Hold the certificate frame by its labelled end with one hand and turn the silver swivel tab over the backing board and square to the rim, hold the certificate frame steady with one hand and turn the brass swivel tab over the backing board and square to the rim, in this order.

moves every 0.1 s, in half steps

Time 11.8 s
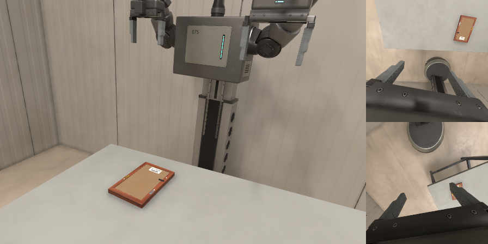C520 R467500445500600500586500448110e447408506 L549504374500600500414500552110e601427409

R500500500500500500460
R499504496500506500460 L492506501498500500500
R500508492500516498460 L480518502496500503500
R502518479499532496500 L458538504491498506500
R502526467499550494460 L436560506487498508500
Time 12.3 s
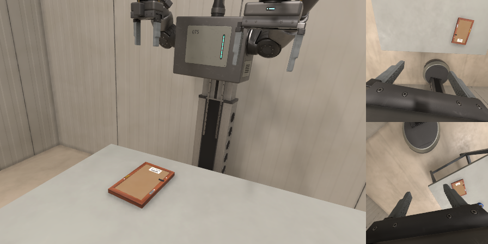C520 R468502443501600500577499436073e446410504 L544509375498600496414500551110e600429407

R502534459499562492460 L420576507483496509500
R504538457499570492460 L414582506481496510500e458554461
R504540457498570490460 L410582509480496512500e448554463
R504538455498572490460 L408584509480498512500e442564462
R504538455498572490500 L410582509480498512500e435564468
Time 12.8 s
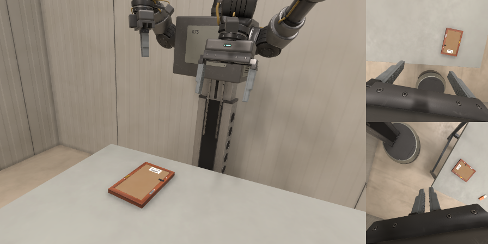C520 R469511432508600496528494404004e441420494 L523529376490598480413501549110e589441399

R504538455499572492500 L410584509482498512500
R504538455499572492500 L410582509480496512500e421568478
R504538455499570492500 L410582509480496512500e424596474
R504538455497572493500 L410582509480498512500e429632471
R503538453497572493500 L412584508480498512500e433650478
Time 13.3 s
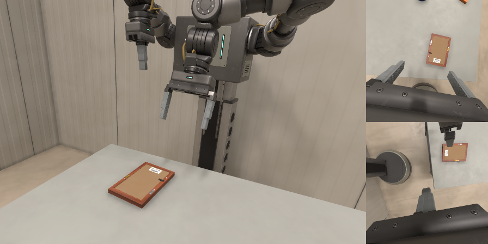C520 R469519422510599490474493404000e437431485 L503547378483593466411500546110e571462392

R503538453499572492500 L420584507481496510500e432632495
R504538455499572492500 L428582507483496509500e436600508
R502534459499566492500 L448576504487498507500
R501532463497560493500 L470572504
R500524469497546494500 L490556500
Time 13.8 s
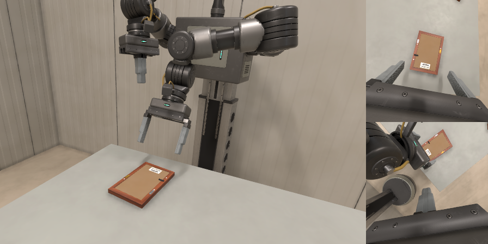C520 R470529410509598483422496437000e437441477 L487568379478587456410500544110e557486393

R502516479499532496500 L500536500
R502508489500518498500 L502518500498500502500
hold
hold
hold
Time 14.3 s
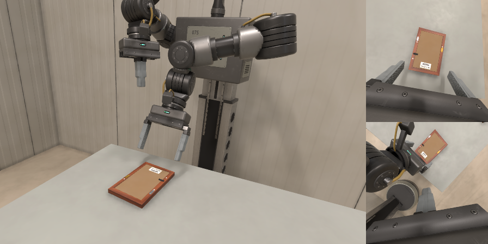C520 R470531408508598482416497446000e438444475 L488572379478587455410500544110e557490393

R500500500
hold
L500500500
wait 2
L500510500
L502524498
L504540497
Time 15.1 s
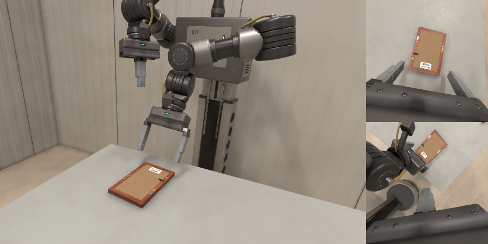C520 R470531408508598482416497446000e438444475 L488574379478587455410500544110e557491393

L503548495500502500500
L502544498
L500534500
L500522500e495510505
L500514500
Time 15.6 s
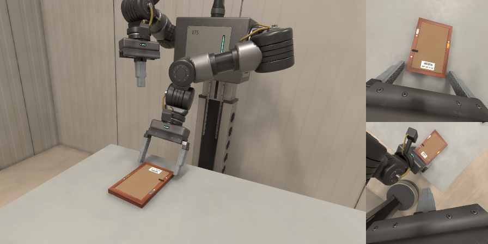C520 R470531408508598482416497446000e438444475 L488583379477587455411500545110e557497393

hold
L500504502
hold
L500500500500500500460
L500500500500500500460
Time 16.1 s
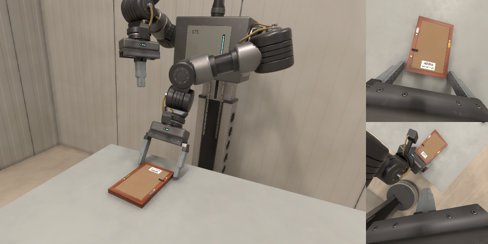C520 R470531408508598482416497446000e438444475 L488584379477587455411500545110e557498393

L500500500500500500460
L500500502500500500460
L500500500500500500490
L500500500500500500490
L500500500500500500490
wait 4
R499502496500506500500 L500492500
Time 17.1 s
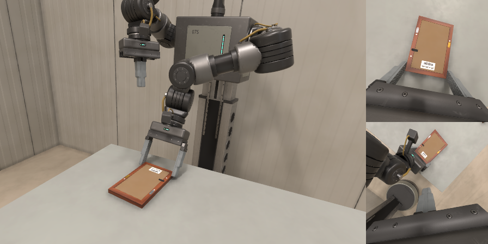C520 R470531408508598482416497446000e438444475 L488584379477587455411500545099e557498393

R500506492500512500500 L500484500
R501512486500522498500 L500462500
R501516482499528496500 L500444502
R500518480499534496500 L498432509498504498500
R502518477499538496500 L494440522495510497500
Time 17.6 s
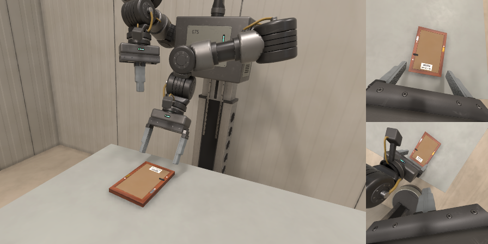C520 R470534404506598480406499465000e439448472 L488573380477586455412500547100e558492393

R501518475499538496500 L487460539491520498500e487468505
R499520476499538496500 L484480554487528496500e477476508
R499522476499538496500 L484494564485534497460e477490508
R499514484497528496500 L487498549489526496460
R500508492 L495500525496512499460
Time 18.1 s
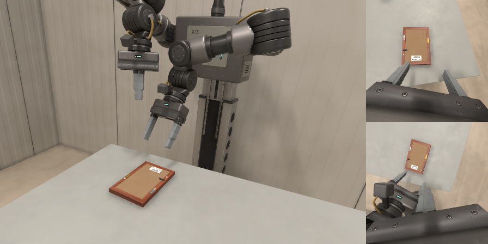C520 R470539399504597478400502493000e442454468 L485569391469583453424508564077e554487394

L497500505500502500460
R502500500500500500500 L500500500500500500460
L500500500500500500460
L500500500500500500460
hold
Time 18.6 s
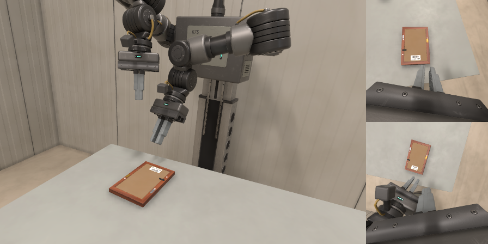C520 R470539399504597478400502494000e442454468 L484569392469583453424508564005e553487394

hold
hold
L503502493502496500540
L505504483504490501540
L510508466507482503540
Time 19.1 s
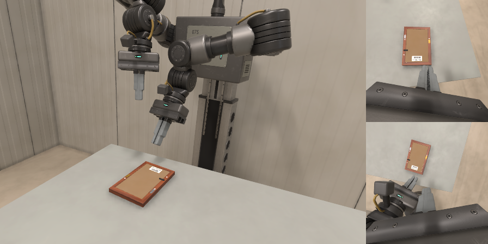C520 R470539399504597478400502494000e442454468 L485569389471583453421506561010e554488394

L513512453511476504540
L516514446511472504540
L515512452511476502540
L508508468506484501540
L505504483504490501540
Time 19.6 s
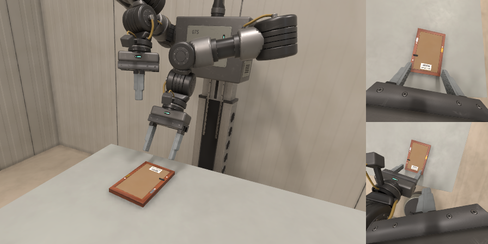C520 R470539398504597478400502494000e442454468 L488572379477587455411500546082e557490393

L501502494502496502535
hold
hold
hold
hold
L501512504
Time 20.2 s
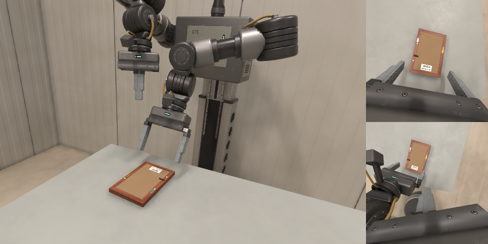C520 R470539399504597478400502494000e442454468 L488572378477587456411499545110e558490392

L501524506
L501538506
L501542504498498500500e491524506
L500540502
L500530502
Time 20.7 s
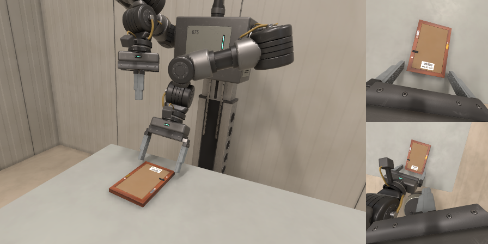C520 R470539399504597478400502494000e442454468 L488582379478586455410500544110e557496393

L498520500
L500512500
L500508500
hold
hold
L500498502500500500460
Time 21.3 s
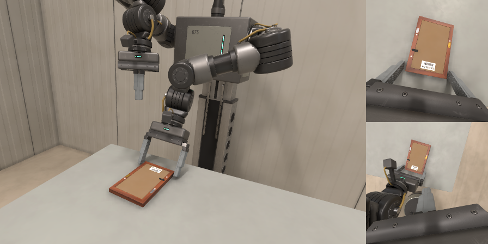C520 R470539399504597478400502494000e442454468 L488584379478586455410500544110e557498393

L500498502500500500460
L500498500500500500460
L500500500500500500460
L500500500500500500490
L500500500500500500490
L500500500500500500490
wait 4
L500494500
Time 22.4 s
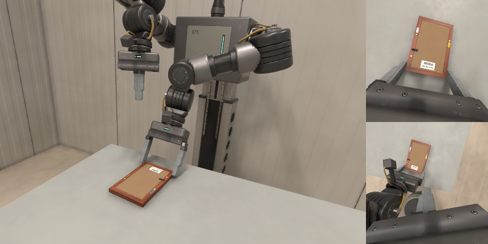C520 R470539399504597478400502494000e442454468 L488584379478586455410500544099e557498393

L500484500
L500462500
L498444502
R500502498500506500500 L498434511498506498500e498452498
R501506494500512498500 L494438522496512499500
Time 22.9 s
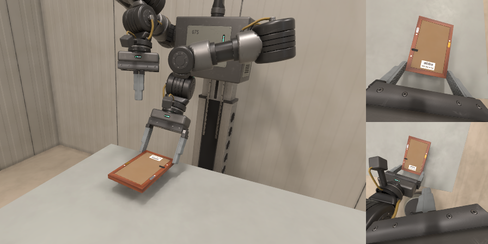C520 R470539398503597478400502496000e442454468 L488573381477586455411500546099e557492393

R500512488500522498500 L489456539491520498500
R501516482499528496500 L485478552487528496500
R500522480499532496500 L483494562485534495500
R500530478499530496500 L480498567485536495500
R500546480500522498500 L480500567485536497500
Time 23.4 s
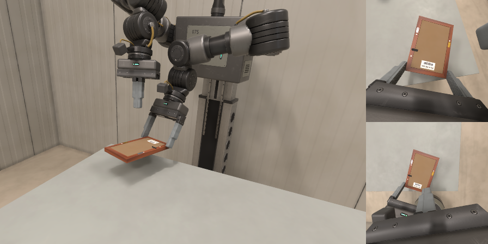C520 R471544394501597477402506519000e445459465 L484569394468582453426509567099e553488394

R500558480500512500500 L480500567485534497500e464496515
R501566482500506500500 L482500565487534496500
R501562484 L481498563487532496500
R498544490498500500500 L487500549489526496500
R501524494 L492500534491518498500
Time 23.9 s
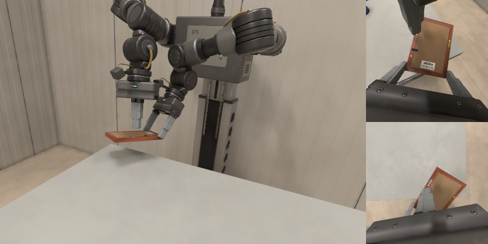C520 R471557390500597477403506523000e448470461 L480569407459579454445519581099e545488398

R500510498 L495500517
hold
L500498500
hold
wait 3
R500508498
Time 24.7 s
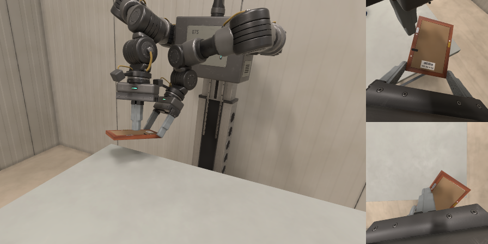C520 R470559390500597476403506522000e448471460 L479569410458578454448520583099e544488399

R500516498500500498500
R501520496
R500518498
R498512500500494500500
R494506503500488502500
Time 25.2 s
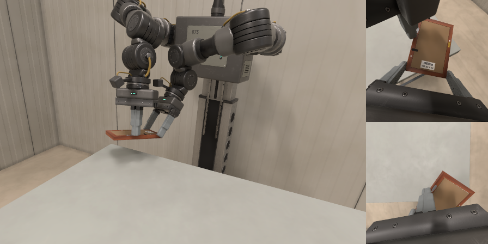C520 R470563389501597476403507521000e448474460 L479569410458578454448520583099e544488399

R493502507501478506500
R496502509500470508500
R496502511500464508500
R496502509500462508500
R496502509500462508500
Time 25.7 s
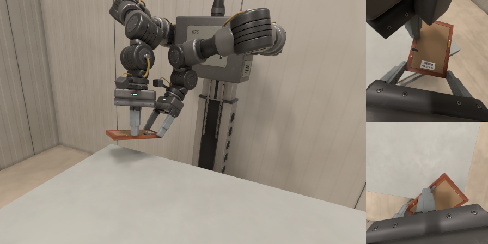C520 R469563391502597477400501497000e447472461 L479569410458578455448520583099e544488399

R493502507500464508500
R493500507500464508500
R493500507500464510500
R491500508500464510500
R491502506500464508500
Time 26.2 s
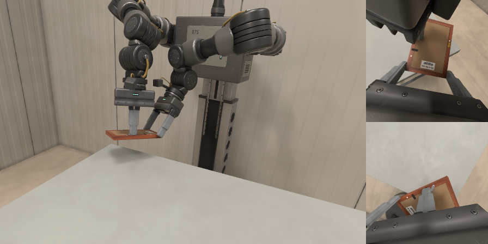C520 R468564392501597477406493466000e446469462 L479569410458578454448520583099e544488399

R491500504500464508500
R490500502500464508500e494498503
R490500502500466508500e493500503
R492500501500468508500
R494500501499474506500
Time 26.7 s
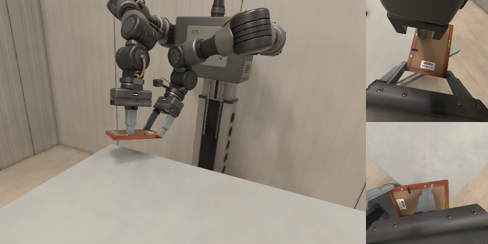C520 R465564393502597477421487440000e445468462 L479569410458578454448520583099e544488399

R498500500499482504500
hold
hold
hold
R498500500500492502500
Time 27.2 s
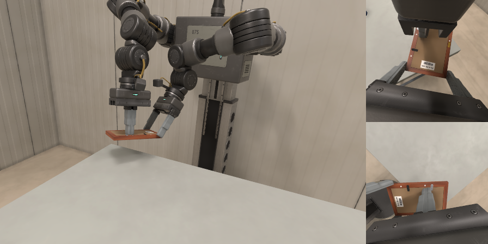C520 R465564393502597477426485434000e445468462 L479569410458578454448520583099e544488399

R496500501501484504500e498502500
R496498501499482504500
R496500501499486504500e492508501
hold
hold
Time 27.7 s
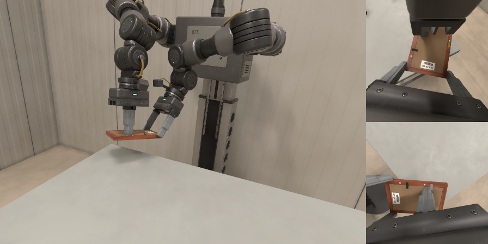C520 R464564393501597477434483426000e444469463 L479569410458578454448520583099e544488399

R502498502
hold
R503494504
R499490506500498500500e491498504
R495484515500492502500
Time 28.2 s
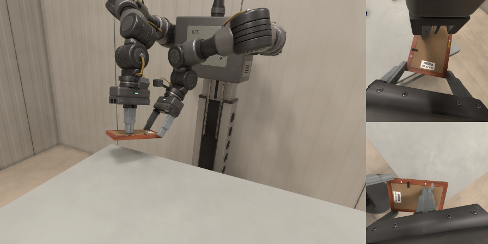C520 R464563394501597477435483426000e444468463 L479569410458578454448520583099e544488399

R487482527501484504500
R472488546500468508500
R460500560500454510500
R453510566500446512500
R455516561500450512500
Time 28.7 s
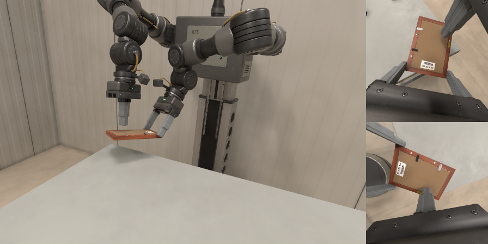C520 R456562406501597477464479409000e433462469 L479569410458578454448520583099e544488399

R467514543500464508500e456502527
R482510526501478504500e467512518
R494506509500490502500
hold
hold
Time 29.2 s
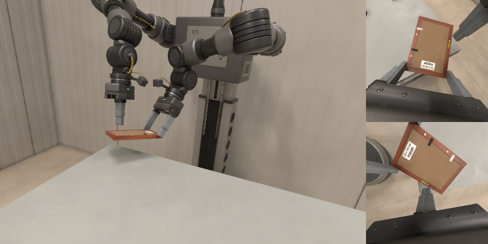C520 R452564411501597477478477405000e427463473 L479569410458578454448520583099e544488399

hold
hold
hold
R500506500
R500514498
R500520498
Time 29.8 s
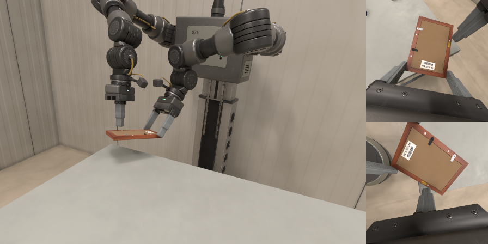C520 R453566410501597477477478405000e427464473 L479569410458578454448520583099e544488399

R499520496
R502514498
R506508497500494502500
R505500495499482504500
R506498491499472506500e507502495
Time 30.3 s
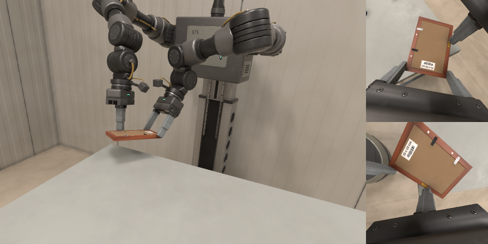C520 R453568409501597477485477404000e428466472 L479569410458578454448520583099e543488399

R504496491500466508500e503508495
R506498491500464508500e505506495
R507498493500464508500e509498494
R507498493500464508500
R507496493500464510500
